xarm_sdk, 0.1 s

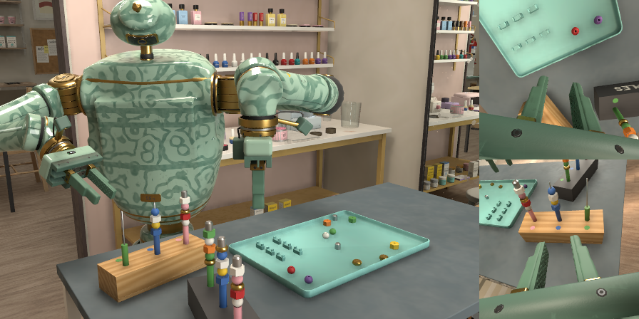R 554 25 141, 39 77 -50, 89 -45 1, 30. L 574 330 144, -1 0 -100, 100 5 -1, 29. Base. Camera 1378 374 410, -97 -9 -23, -9 100 -1
right.set_servo_cartesian([553.9, 24.9, 141.2, 179.3, -60.0, 64.0])
right.set_gripper_position(231)
left.set_servo_cartesian([573.7, 329.9, 144.3, -179.6, 0.1, 92.7])
left.set_gripper_position(224)
base.move(0.0, 0.0, 0.0)

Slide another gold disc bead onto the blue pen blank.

right.set_servo_cartesian([554.0, 24.9, 141.2, 179.2, -60.0, 64.1])
left.set_servo_cartesian([562.3, 378.5, 124.8, -179.6, 0.0, 82.7])
base.move(-0.2, 0.1, 0.0)
